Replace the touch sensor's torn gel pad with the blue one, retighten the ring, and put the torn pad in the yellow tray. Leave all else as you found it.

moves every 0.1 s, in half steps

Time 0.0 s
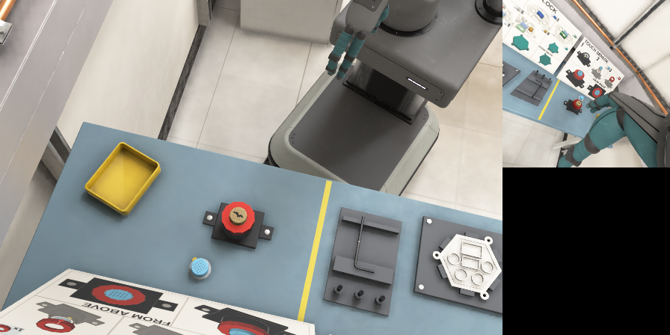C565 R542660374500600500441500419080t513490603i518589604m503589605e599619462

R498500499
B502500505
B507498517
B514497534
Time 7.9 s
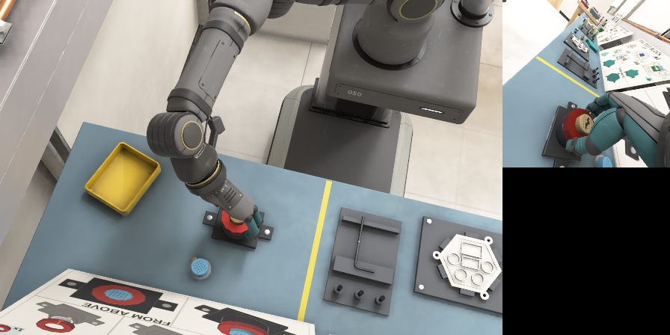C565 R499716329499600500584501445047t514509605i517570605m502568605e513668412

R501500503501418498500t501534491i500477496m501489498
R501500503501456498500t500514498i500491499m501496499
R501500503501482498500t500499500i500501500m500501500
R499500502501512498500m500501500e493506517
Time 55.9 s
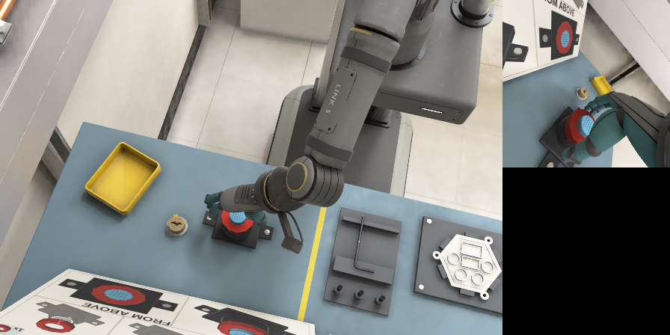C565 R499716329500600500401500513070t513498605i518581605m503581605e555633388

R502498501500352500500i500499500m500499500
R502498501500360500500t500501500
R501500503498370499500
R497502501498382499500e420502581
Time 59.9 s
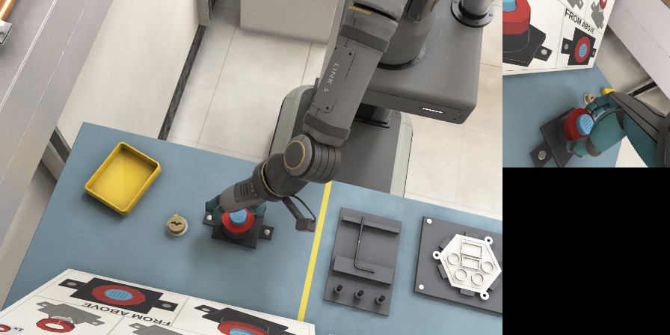C565 R499716330501600500400501505048t513509605i518570605m502569605e555629394

R500500496501640503500
R500500496501640503500t502521497i499487499m501495499
R501500498502640501500t503524496i499485498m501494499
R501500498502624501500t504526496i499484498m501493499
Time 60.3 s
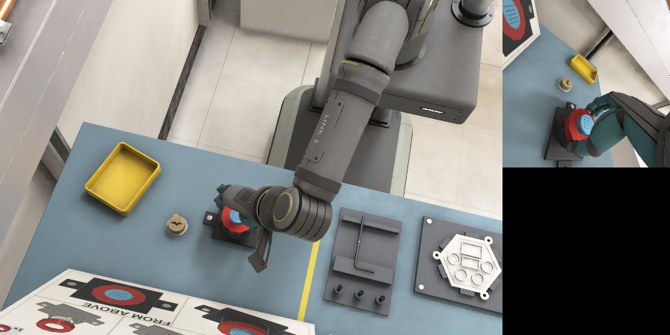C565 R499716329500600500434500575048t511509604i517570605m503569605e552642380

R501500498500594500500t505526495i499483497
R501500498500560500500t503515498i500491499m500496499
Rt500501500i500499500m500499500
R498500499500502500500t500499500i500501500m500501500
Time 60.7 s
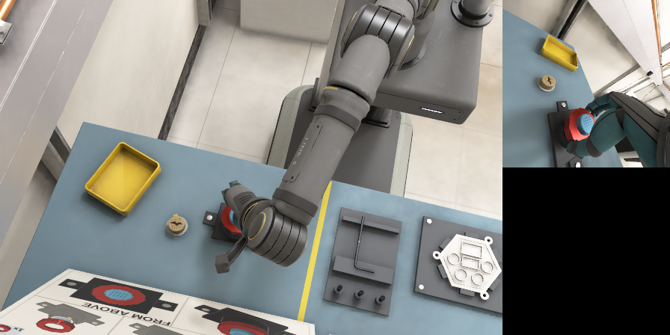C565 R499716329500600500464500593050t511508604i518571605m503570605e548654374

R498498499500474500500t500498500i500501500m500501500e503474512
R500498500500440500500t500498500i500502500m500502500
R500498500500402500500t500497500i500502500m500503500
R500498500500372500500t500492500i500508500m501508500
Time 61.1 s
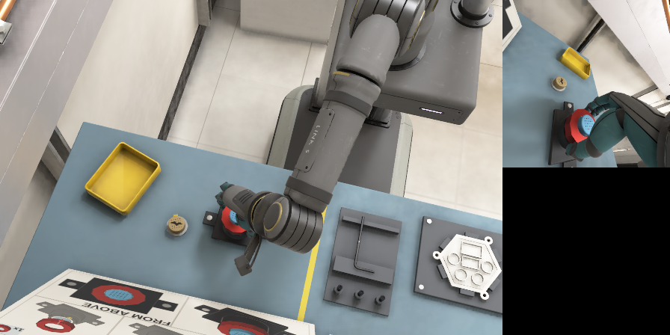C565 R499717329500600500432500574056t511505604i518574605m502573605e550647377

R500498500500354500500t501491500
R502498501500348500500t501494500i500505500
R502498501500348500500t501498500i500501500e510424593
R502500501500352500500t501501500
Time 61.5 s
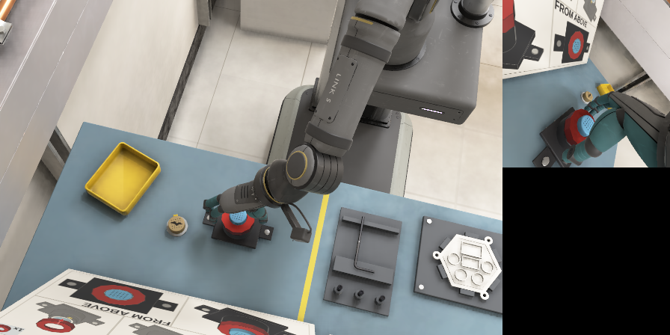C565 R499716329500600500400500507069t512498604i517580605m503579605e555631391

R502500501500358500500
R502500501500364500500
R499500502498376499500
R496500500498386499500
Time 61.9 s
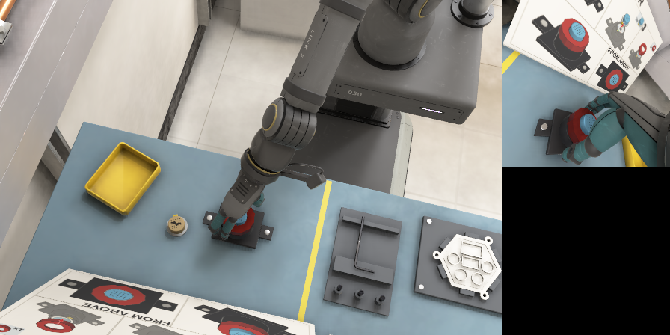C565 R500717329500600502432502427068t513499604i517580605m503580605e550626404

R496500500498388499500e360556608
R495496496496378498500
R493488497494364498500
R487484499495354496500
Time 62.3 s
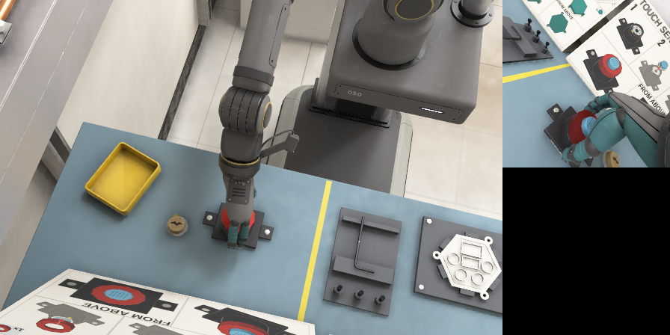C565 R501717329499600502497502400068t513499604i517580605m503580605e526639421

R488488502495350496500
R492496503498348495500
R497500503500352496500
R499502502500364496500
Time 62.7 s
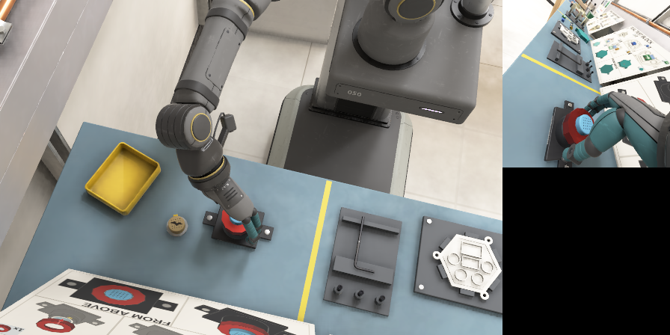C565 R499716329498600500574501433068t513499604i517580605m503580605e513663417

R502502501502388496500t500505500i500496500m500496500
R503502503502428496500t500510500i500490500m500491500
Rt500513500i500488500m500488500
Rt500503500i500499500m500499500
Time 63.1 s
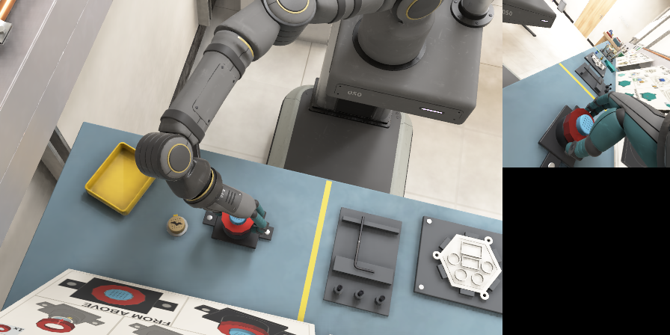C565 R499716329499600499595500467053t513506604i517572605m503572605e517670400

R499500502503498499500t501513499i500494500m500498499
R500500500t502528495i500483498m500494498
Rt504541489i500474496m500487498
Ri499474495
Rt504541487i499471493m501485497
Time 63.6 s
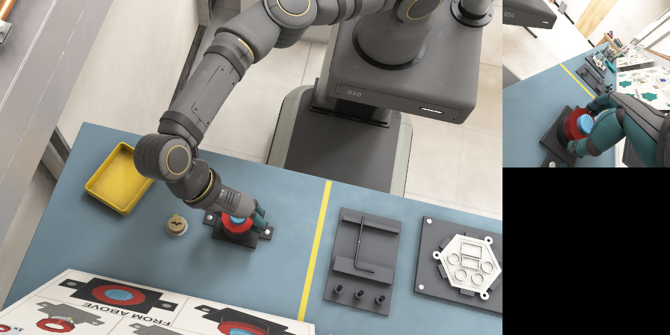C565 R499716329500600500595500468048t512509604i518571605m503570605e517670399

R503500499500528500500t504539488i499473494m501486497
R501500498500566500500t504536490i499476495m501488498e472480586
R500500500500608500500t504531493i498480497m500491499
R500500500498634499500t503525495i498484498m500493499
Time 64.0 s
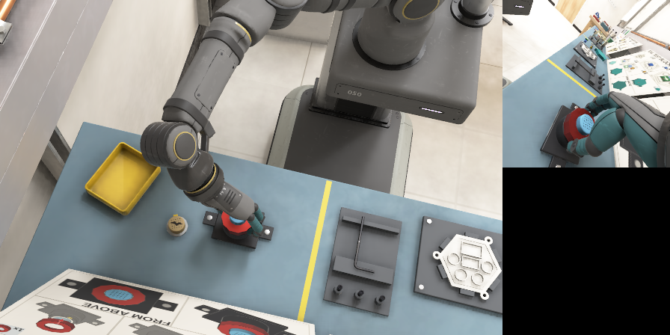C565 R499716329499600501582501442048t512509605i519570605m504569605e514667410

R502500501498646499500t502521497i498487499m500494500
R502500501498652499500t501517498i499489499m500496500
R504502500498650499500t501516498i499490499
R504506500500648500500t501517498i499489499
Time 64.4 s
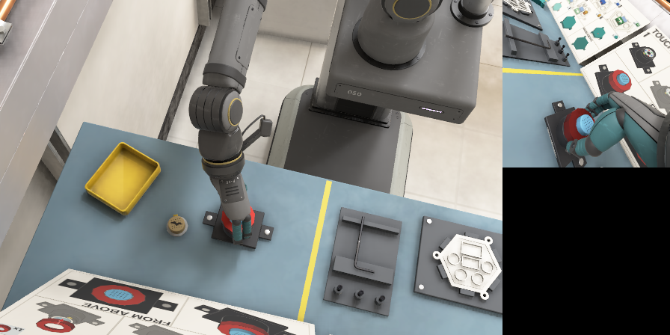C565 R499716329499600501510501400049t512508605i518570605m503570605e520647425

R503506499498638499500t502525496i499485498m501493499
R500502500497622501500t504531493i499480497m501490498
R498498499497610501500t506534491i499477496m501488497e638436400
R498496499497608501500t506535491i499476496
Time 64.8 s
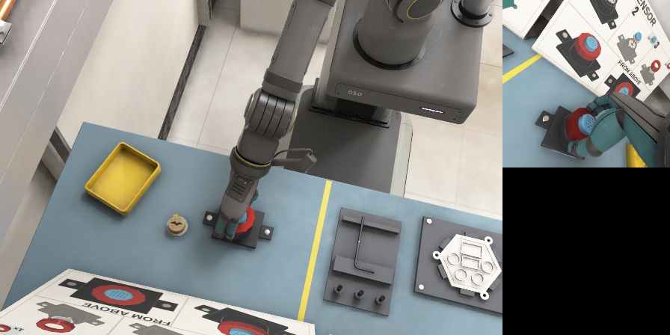C565 R500717329501600501446501416048t511509604i518571605m503570605e544627409

R499496497499620502500t505533492i499477496
R499496497501632503500t503531493i499479497m501489498
R500496496502644505500t502527494i499481497m501490498
R499496497502650505500t502525496i499483498m500492499
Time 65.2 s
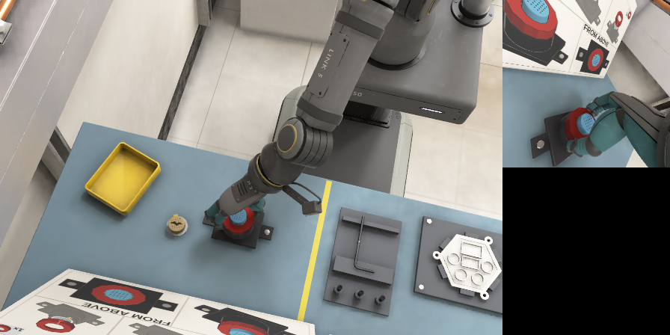C565 R499717330502600500405502470048t513509604i518571605m503570605e555628396

R499498497503652503500t502522496i499485498m500493498e492572407
R499498497501652503500t502521497i499486499m500494499
R501498498502652501500t502521497i500488499m501495499
R501498498502640501500t502523497i500487499
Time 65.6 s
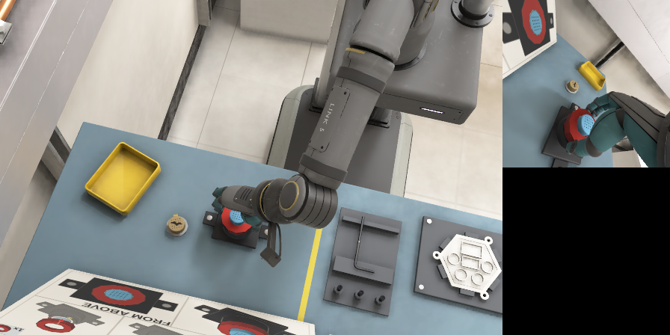C565 R499717329500600499422501563049t512507604i517569605m503569605e553640381

R503498499504608500500t503526496i500486498m501494499
R503498499503570499500t502516498i499491499m500496499
R503498499503534499500t501502500i499498500m500499500
R501498498500506500500t501499500i500501500m500501500
